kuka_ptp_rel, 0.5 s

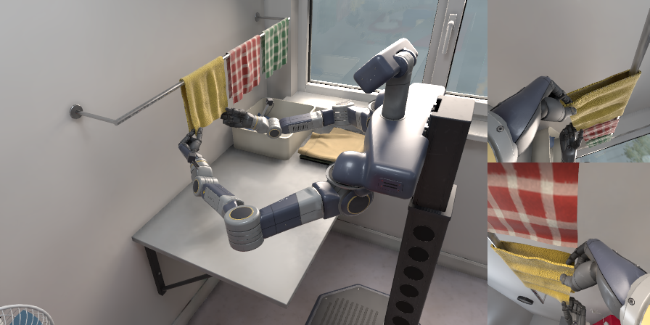R joints 41 71 -91 71 62 33 129, 671 -97 1135, 15 78 61, 99 -12 -8, 11, tips 15 29 124, 15 66 126, 6 43 74, -10 40 66, -21 39 60. L joints 46 87 -102 76 65 31 131, 658 102 1144, 13 -92 37, -99 -12 5, 0, tips 16 -38 126, 18 -53 126, 7 -45 63, -10 -43 56, -22 -42 51. Torso joints 518. Base. Camera -117 1044 1808, 44 -70 -56, -87 -49 -7

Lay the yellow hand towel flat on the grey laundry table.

R: PTP_REL {A1 0.11, A2 -0.06, A3 0.05, A4 0.22, A5 0.03, A6 -0.11, A7 -0.13}
R: GRIP(6.1)
R: SET_thumb({thumb_x 0.2, thumb_y 3.4, thumb_z -0.5})
R: SET_index({index_x 0.3, index_y -3.0, index_z -0.1})
R: SET_middle({middle_x 0.2, middle_y 1.0, middle_z 0.0})
R: SET_ring({ring_x 0.1, ring_y 0.2, ring_z -1.4})
R: SET_little({little_x 1.0, little_y -0.1, little_z 0.7})
